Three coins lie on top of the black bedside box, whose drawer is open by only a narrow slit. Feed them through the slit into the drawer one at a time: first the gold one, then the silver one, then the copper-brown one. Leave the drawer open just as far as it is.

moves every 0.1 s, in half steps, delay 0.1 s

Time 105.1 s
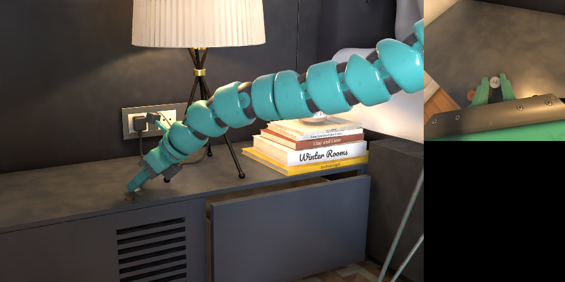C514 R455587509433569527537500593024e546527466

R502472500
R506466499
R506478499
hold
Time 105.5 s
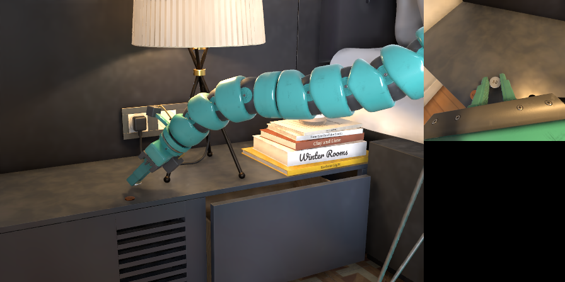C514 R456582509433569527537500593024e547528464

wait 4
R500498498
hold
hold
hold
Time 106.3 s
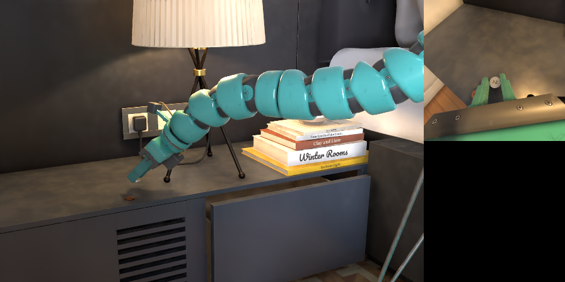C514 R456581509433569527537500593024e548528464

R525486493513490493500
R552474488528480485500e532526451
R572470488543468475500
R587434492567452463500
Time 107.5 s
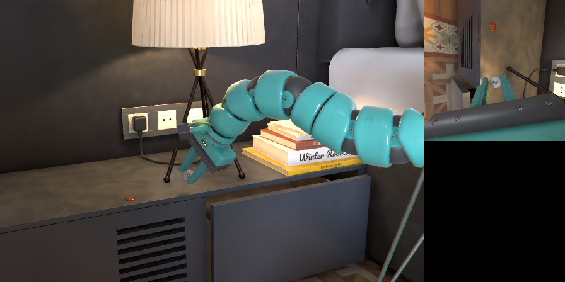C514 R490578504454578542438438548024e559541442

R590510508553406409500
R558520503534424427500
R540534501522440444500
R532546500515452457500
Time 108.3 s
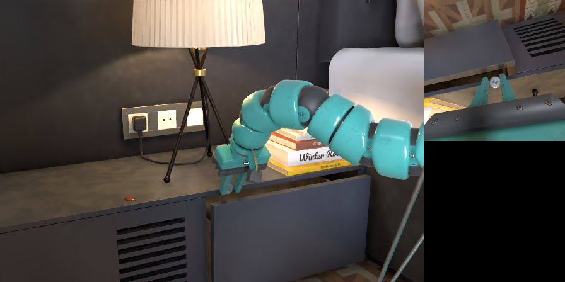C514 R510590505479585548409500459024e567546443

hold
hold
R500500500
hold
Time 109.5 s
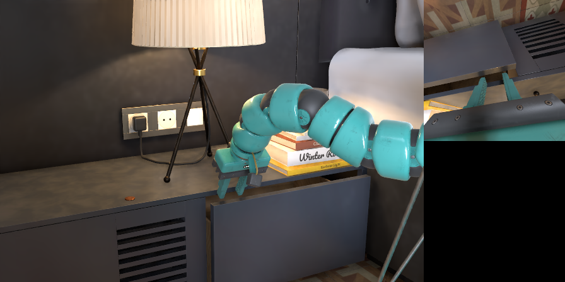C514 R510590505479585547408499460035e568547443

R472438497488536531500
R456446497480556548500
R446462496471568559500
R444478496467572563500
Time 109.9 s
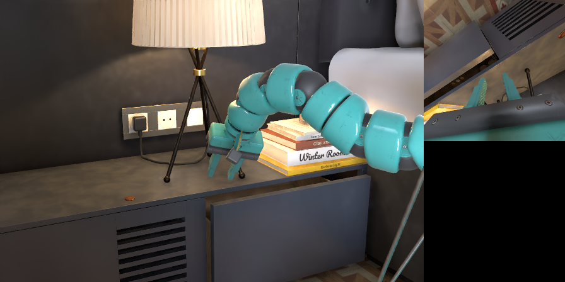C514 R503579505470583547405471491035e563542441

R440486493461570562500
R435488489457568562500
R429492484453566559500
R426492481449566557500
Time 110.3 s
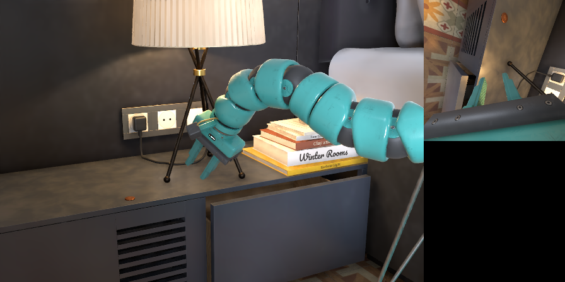C514 R490576504456580541436440549035e558537440

R422492477444564554500
R418492475442560552500
R416496474438558547500
R417504472437554543500
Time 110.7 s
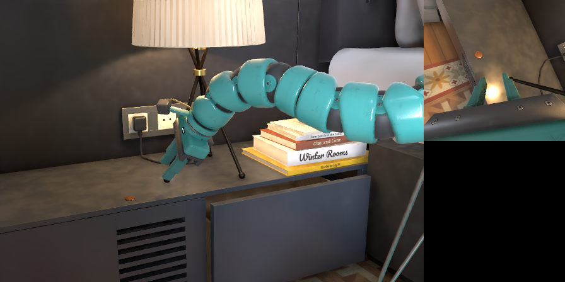C514 R473575499444576533491455589035e553531444

R418512475442546536500
R426526477450538529500e474490553
R447536486468524518500e477496542
R471540491483512510500e484498530
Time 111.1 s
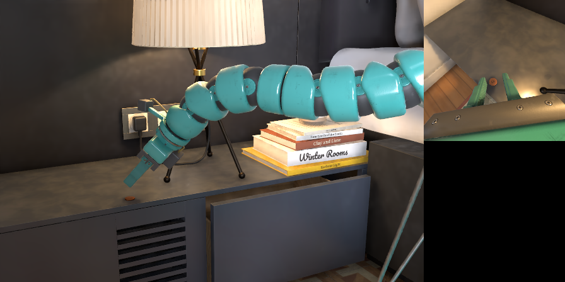C514 R456579495436573523528494596035e548527455

R490532497491504505500e496504518
R498518498e499510506
R502506500500500500500
R500502498
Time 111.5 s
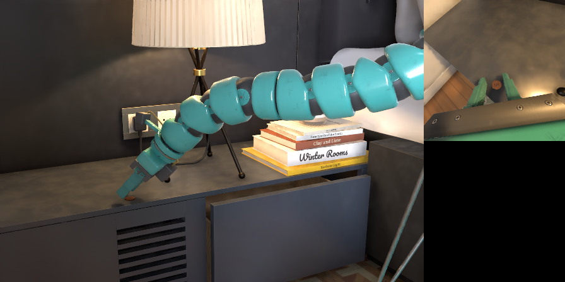C514 R453585495434572521531500595035e546527459

hold
hold
hold
R502504500
R504508500
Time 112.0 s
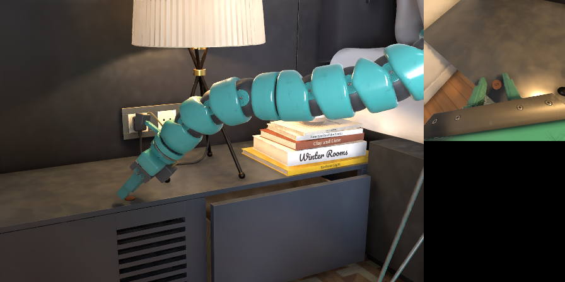C514 R453585494434572521531500595035e546527458

R504510500
R502508500
hold
hold
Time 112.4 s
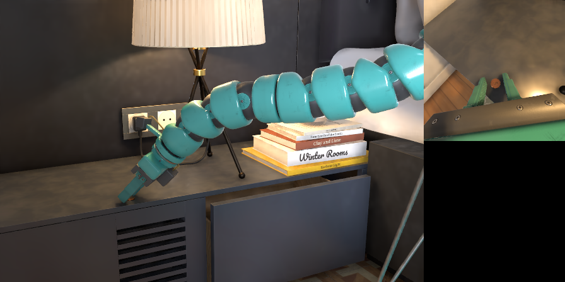C514 R454587495434572522531500595035e546528459

R500500498500500500483
hold
hold
hold
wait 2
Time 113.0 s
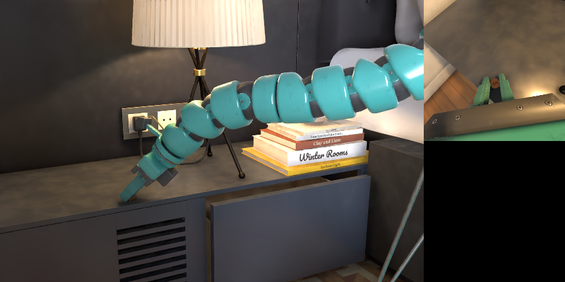C514 R454587494434572522531500595021e546528459

hold
R500494500500500500497
R500486500
R504472502
R508464503
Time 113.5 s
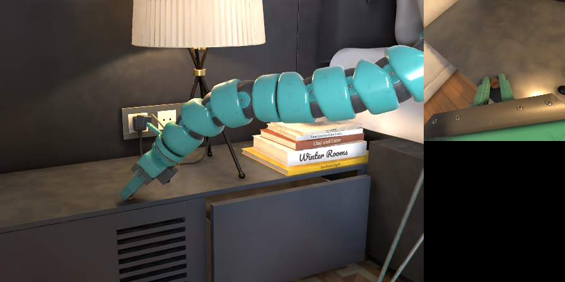C514 R454585494434572521531500595021e546528458

R504474500
R502492498
hold
hold
hold
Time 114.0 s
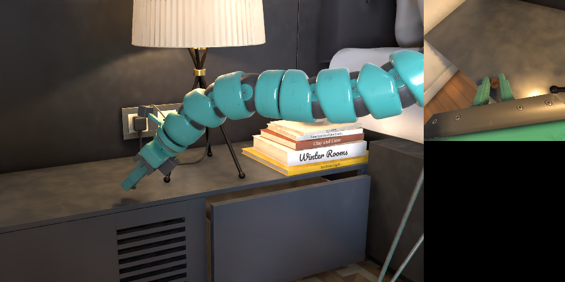C514 R455581495434572522531500595021e547528457

R526486505515490494500
R553472512530478487500
R572470518543466479500
R580476519554458472500
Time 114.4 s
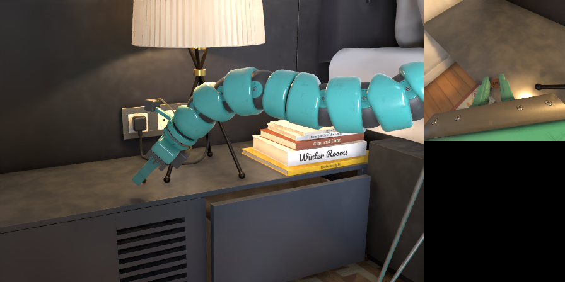C514 R463577496436573525521485597021e550531452

R582484521560450465500
R582494523565444457500
R580502523564442451500
R574506521562440447500
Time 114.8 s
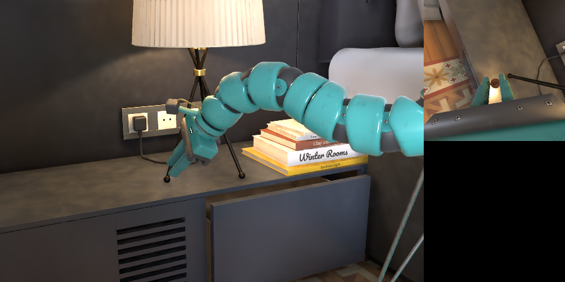C514 R480575501445576535476445580021e556536444

R568508518559436444500
R565508515555434442500
R563512509549434437500e532520516
R560510507548432435500e534516522
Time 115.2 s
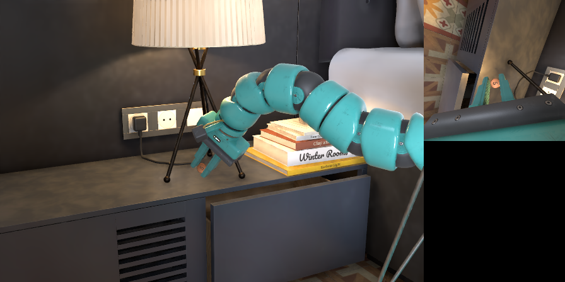C514 R495577504458579544424442531021e563541443

R556514504542432434500
R552522504536434436500
R544534503526444445500
R532546502517456458500
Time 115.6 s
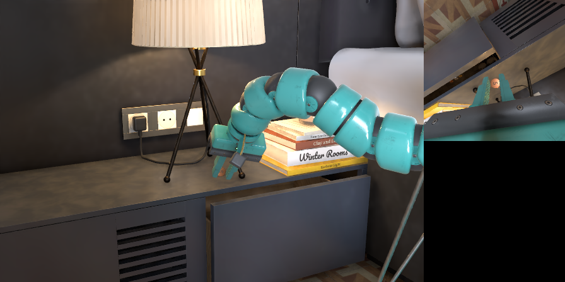C514 R507581505472582550405482476021e570544447

R520548500509474473500
R510540501506488487500
R502524498
R500512498500500500513
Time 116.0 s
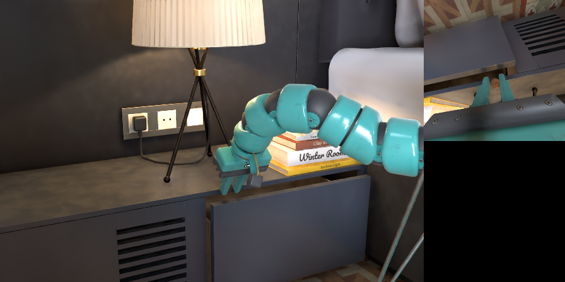C514 R510590506477583552409500459021e573547449

R500504498
hold
hold
hold
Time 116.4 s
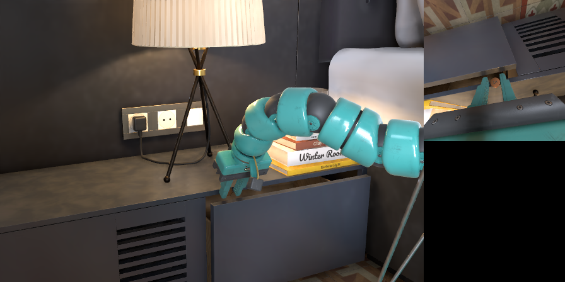C514 R510591506477583551409500459034e573548448

hold
hold
hold
hold
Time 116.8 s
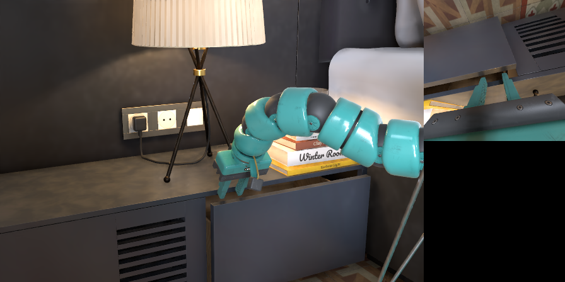C514 R510591506477583551409500459034e573548448

hold
hold
R506472487506500503517
R513446471511500505525
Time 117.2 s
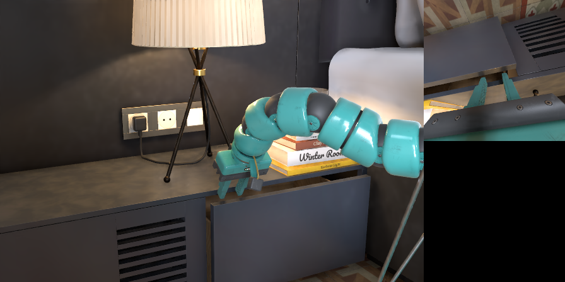C514 R510590505477582552409500459034e573548448

R519432458515500506500
R520432452517500508526
R522446452515500506500
R516458462512500503500
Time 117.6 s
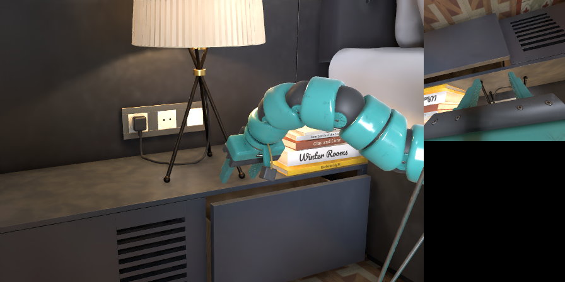C514 R515577496472575560409499459060e580549441

R508476479508500501500
hold
R500498500500502500500
R500498500
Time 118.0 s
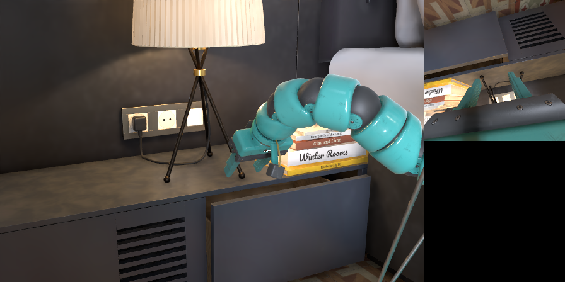C514 R516573492471572563409500459060e583549438

hold
hold
hold
hold
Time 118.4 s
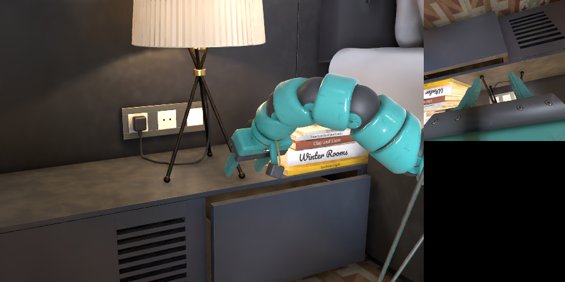C514 R516573492472572563409500459060e583549438

hold
hold
hold
hold
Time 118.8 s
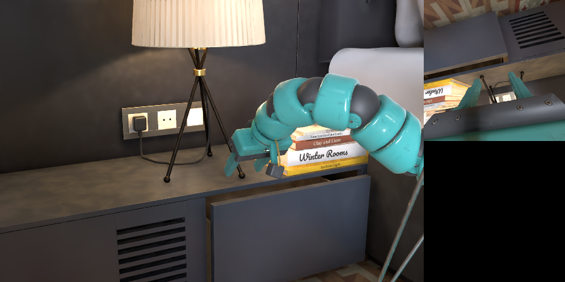C514 R516573492472572563409500459060e583549438

done
